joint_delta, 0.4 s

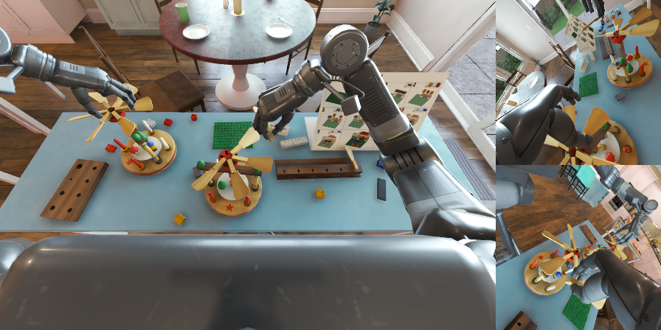R joints 52 29 -39 114 90 -94 -36, 352 -57 331, 6 5 -100, -26 96 3, 7, tips 15 34 124, 24 56 126, 6 57 125, -10 43 56, -22 42 51. L joints 60 75 -50 92 111 -77 -51, 432 381 332, 1 0 -100, -43 90 0, 74, tips 15 -2 125, 24 -92 126, 6 -92 126, -10 -40 66, -21 -39 60. Torso joints 372. Base. Head 0 62. Camera 57 2 705, 47 0 -88, 0 -100 0

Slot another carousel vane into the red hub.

R529372415465420537549493t502520492i497489496m499491495r500499500l500500500 L500500500501500500501501t500501500i500500500m500500500r500500500l500500500 B500500500
